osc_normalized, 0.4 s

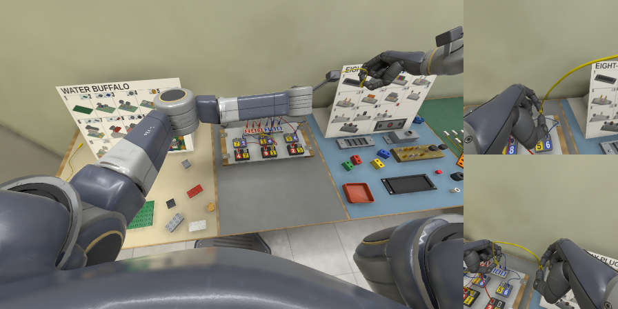R 590 -365 332, 1 45 -89, 98 16 10, 1, tips 17 34 107, 19 55 108, 7 45 63, -10 43 56, -22 42 51. L 588 -221 226, 23 -58 -78, -93 -38 1, 0, tips 17 -35 106, 20 -55 108, 7 -45 63, -10 -43 56, -22 -42 50. Base. Camera 100 3 671, 49 5 -87, 9 -100 0

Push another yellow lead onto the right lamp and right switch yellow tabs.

[0.002, -0.008, -0.290, 0.013, 0.004, -0.013, 1.00, 0.001, 0.029, -0.015, 0.006, -0.015, -0.006, 0.000, 0.000, 0.000, 0.000, 0.000, 0.000, 0.000, 0.000, 0.000, 0.000, -0.003, -0.098, 0.001, 0.001, 0.013, 1.00, 0.000, 0.000, 0.000, 0.004, 0.009, -0.013, 0.000, 0.000, 0.000, 0.000, 0.000, 0.000, 0.000, 0.000, 0.000, 0.000, 0.000, 0.000]
